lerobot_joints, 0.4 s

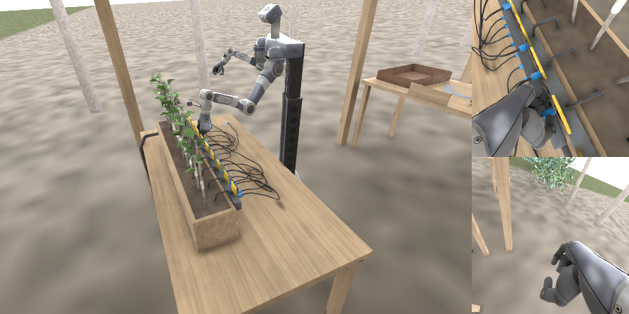R joints 97 63 -64 83 76 -73 1, 422 -544 221, 10 28 -96, 94 -35 0, 16, tips 17 25 106, 17 69 107, 7 44 74, -10 40 66, -21 39 60. L joints 27 49 -1 64 -4 -98 90, 588 438 149, 43 -39 -81, 25 -82 52, 0, tips 15 -38 104, 18 -60 107, 6 -45 63, -10 -43 57, -22 -42 51. Torso joints 687. Base. Camera 462 1820 854, -6 -84 -55, -99 10 -5
{"right_j1.pos": 97.0, "right_j2.pos": 63.4, "right_j3.pos": -64.4, "right_j4.pos": 83.4, "right_j5.pos": 76.1, "right_j6.pos": -73.0, "right_j7.pos": 1.2, "right_grip.pos": 17, "right_thumb_x.pos": 17.1, "right_thumb_y.pos": 25.4, "right_thumb_z.pos": 106.1, "right_index_x.pos": 17.2, "right_index_y.pos": 68.7, "right_index_z.pos": 107.2, "right_middle_x.pos": 6.6, "right_middle_y.pos": 43.9, "right_middle_z.pos": 74.2, "right_ring_x.pos": -10.1, "right_ring_y.pos": 39.9, "right_ring_z.pos": 66.0, "right_little_x.pos": -21.5, "right_little_y.pos": 38.7, "right_little_z.pos": 59.7, "left_j1.pos": 26.6, "left_j2.pos": 49.1, "left_j3.pos": -1.4, "left_j4.pos": 64.1, "left_j5.pos": -3.5, "left_j6.pos": -98.4, "left_j7.pos": 90.4, "left_grip.pos": 0, "left_thumb_x.pos": 15.2, "left_thumb_y.pos": -37.7, "left_thumb_z.pos": 104.4, "left_index_x.pos": 18.2, "left_index_y.pos": -60.0, "left_index_z.pos": 107.2, "left_middle_x.pos": 6.2, "left_middle_y.pos": -44.7, "left_middle_z.pos": 62.6, "left_ring_x.pos": -10.4, "left_ring_y.pos": -42.7, "left_ring_z.pos": 56.5, "left_little_x.pos": -22.1, "left_little_y.pos": -42.1, "left_little_z.pos": 51.0, "t1.pos": 687.2, "forward.pos": 0.0, "left.pos": 0.0, "turn_left.pos": 0.0}

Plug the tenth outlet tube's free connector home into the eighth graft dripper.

{"right_j1.pos": 97.1, "right_j2.pos": 63.3, "right_j3.pos": -64.4, "right_j4.pos": 83.5, "right_j5.pos": 76.1, "right_j6.pos": -73.0, "right_j7.pos": 1.2, "right_grip.pos": 17, "right_thumb_x.pos": 17.0, "right_thumb_y.pos": 25.2, "right_thumb_z.pos": 106.0, "right_index_x.pos": 17.0, "right_index_y.pos": 69.4, "right_index_z.pos": 107.8, "right_middle_x.pos": 6.6, "right_middle_y.pos": 44.0, "right_middle_z.pos": 74.2, "right_ring_x.pos": -10.2, "right_ring_y.pos": 39.8, "right_ring_z.pos": 66.0, "right_little_x.pos": -21.2, "right_little_y.pos": 38.7, "right_little_z.pos": 59.6, "left_j1.pos": 26.6, "left_j2.pos": 48.7, "left_j3.pos": -1.2, "left_j4.pos": 65.2, "left_j5.pos": -3.5, "left_j6.pos": -99.4, "left_j7.pos": 90.7, "left_grip.pos": 5, "left_thumb_x.pos": 15.0, "left_thumb_y.pos": -33.1, "left_thumb_z.pos": 103.9, "left_index_x.pos": 17.5, "left_index_y.pos": -63.3, "left_index_z.pos": 107.1, "left_middle_x.pos": 6.2, "left_middle_y.pos": -44.7, "left_middle_z.pos": 62.5, "left_ring_x.pos": -10.6, "left_ring_y.pos": -42.9, "left_ring_z.pos": 56.5, "left_little_x.pos": -21.7, "left_little_y.pos": -42.2, "left_little_z.pos": 50.8, "t1.pos": 687.2, "forward.pos": 0.3, "left.pos": 0.1, "turn_left.pos": 0.0}
